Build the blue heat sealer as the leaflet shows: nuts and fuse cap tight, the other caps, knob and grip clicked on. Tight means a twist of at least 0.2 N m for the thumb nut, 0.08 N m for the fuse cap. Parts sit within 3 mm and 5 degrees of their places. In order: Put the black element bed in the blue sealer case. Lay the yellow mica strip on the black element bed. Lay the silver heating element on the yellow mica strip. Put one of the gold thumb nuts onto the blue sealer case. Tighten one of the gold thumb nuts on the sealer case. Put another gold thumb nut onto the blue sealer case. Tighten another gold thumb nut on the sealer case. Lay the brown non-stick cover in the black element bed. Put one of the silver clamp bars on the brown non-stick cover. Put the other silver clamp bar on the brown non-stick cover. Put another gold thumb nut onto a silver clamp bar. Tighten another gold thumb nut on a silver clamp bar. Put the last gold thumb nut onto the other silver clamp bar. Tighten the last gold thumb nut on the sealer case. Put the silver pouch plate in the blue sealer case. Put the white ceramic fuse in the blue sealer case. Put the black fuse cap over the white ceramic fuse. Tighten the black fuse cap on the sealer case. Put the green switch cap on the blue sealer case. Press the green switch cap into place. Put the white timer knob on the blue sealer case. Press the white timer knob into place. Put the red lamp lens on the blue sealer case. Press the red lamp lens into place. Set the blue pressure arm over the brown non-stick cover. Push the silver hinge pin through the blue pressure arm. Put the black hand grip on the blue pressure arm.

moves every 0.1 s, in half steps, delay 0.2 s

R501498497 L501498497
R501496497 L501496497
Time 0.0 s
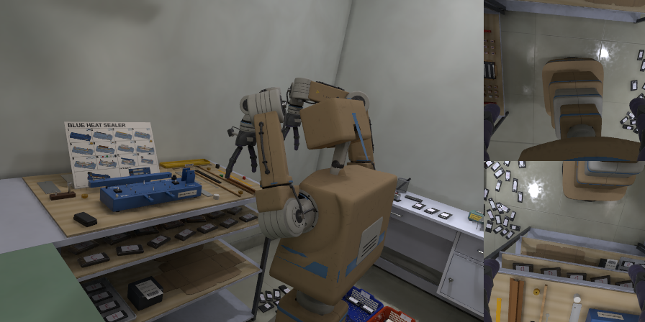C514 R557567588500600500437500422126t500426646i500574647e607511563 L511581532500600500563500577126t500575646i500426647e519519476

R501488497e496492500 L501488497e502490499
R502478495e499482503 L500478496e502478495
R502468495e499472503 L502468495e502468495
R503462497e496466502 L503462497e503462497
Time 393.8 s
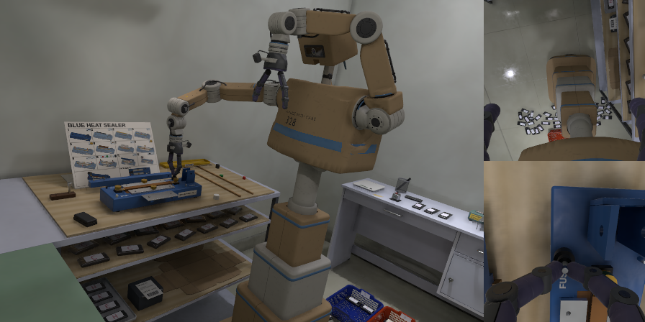C514 R438621625505600500568496427000t500491646i500508646e469524657 L524517523500600500442500581126t500575646i500426647e588451520

Rt500501500i500499500
R504498500t500498500i500502500
Rt500496500i500504500
Rt500489499i500510499
Rt500482499i500518499
Rt500486500i500514500
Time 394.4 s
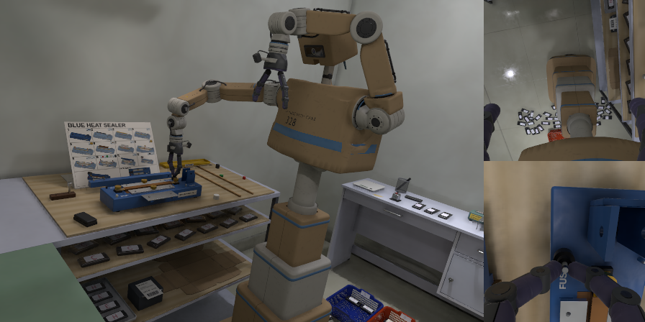C514 R438621625505600500568496427007t500488646i500512647e469524657 L524517523500600500442500581126t500575646i500426647e588451520

hold
hold
hold
R504480498
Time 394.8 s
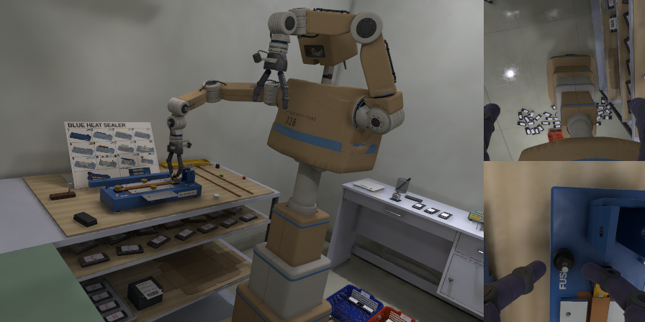C514 R438621625505600500568496427037t500473646i500526646e469524657 L524517523500600500442500581126t500575646i500426647e588451520

R504452498
R510440517501504502500
R523444551501508502500
R533460584501514502500
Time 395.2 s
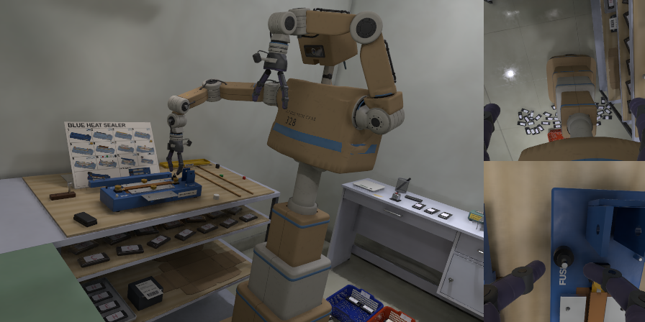C514 R438615626505600500568497427038t500473646i500527646e470520661 L524517523500600500442500581126t500575646i500426647e588451520

R540476605501518502500
R545484616501520502500 L504498500
R548486617501520502500
R548488619501520502500
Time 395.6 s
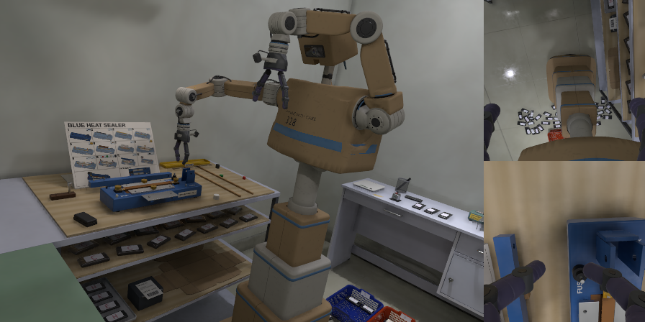C514 R445609644503600500560498420038t500473646i500527646e480518681 L524517524500600500442500581126t500575646i500426647e588451520

R548488619501520502500
R549488614501522502500
R552490612500524500500
R557490613500524500500
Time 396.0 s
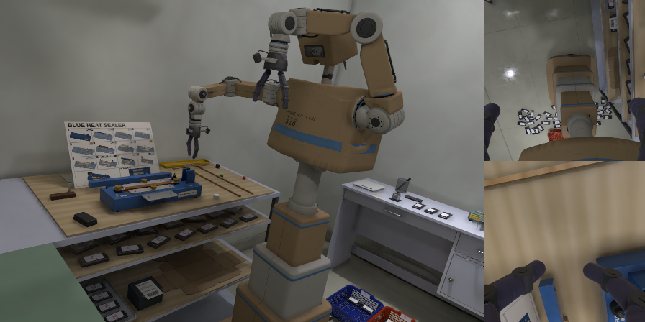C514 R454606670501600500547499412038t500473646i500527646e497518698 L524517523500600500442500581126t500575646i500426647e588451520

R559490612501526502500e574470537 Le497502503
R563490612503528501500e572458529
R563488608503528501500
R562488606500528500500
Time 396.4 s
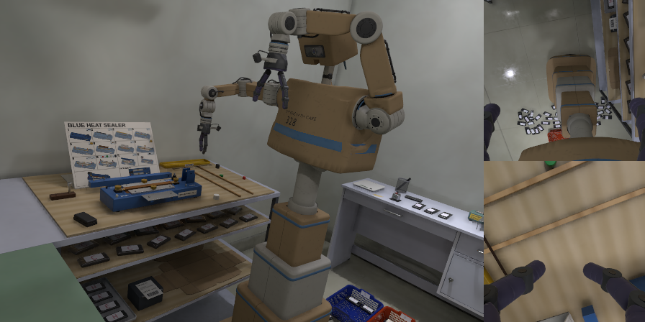C514 R466605695500600499529499404038t500473646i500527646e515512708 L524517524500600500442500581126t500575646i500426647e588452520

R564490609500530500500
R560490609500532500500
R552486612502534499500
R541482617502536499500
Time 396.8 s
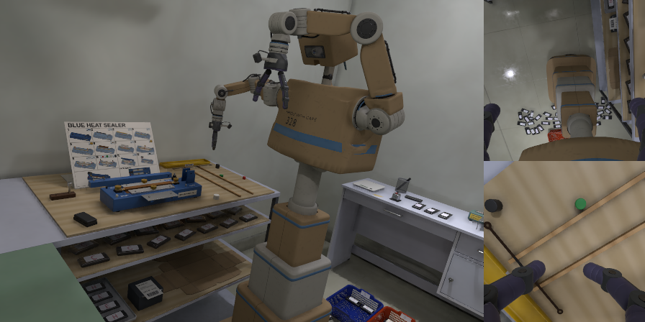C514 R479603718500600499508499400038t500473646i500527646e527508710 L524517523500600500442500581126t500575646i500426647e588452520

R532482615502536499500
R522482604503532501500
R512484582503526501500
R505488550502518499500
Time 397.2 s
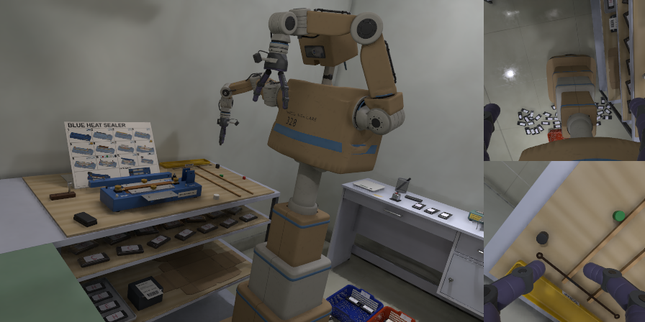C514 R486600743500600499481499402038t500473646i500527646e523508710 L524517523500600500442500581126t500575646i500426647e588452520

R501492522
R502494504
hold
hold
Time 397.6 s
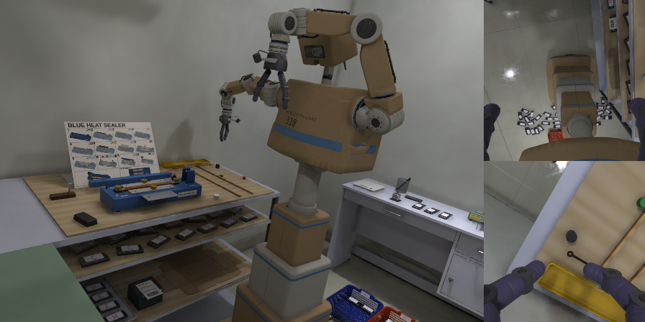C514 R487599753500600499471500404038t500473646i500527646e516510708 L524517523500600500442500581126t500575646i500426647e588452520

hold
R503498497
R502498495
hold
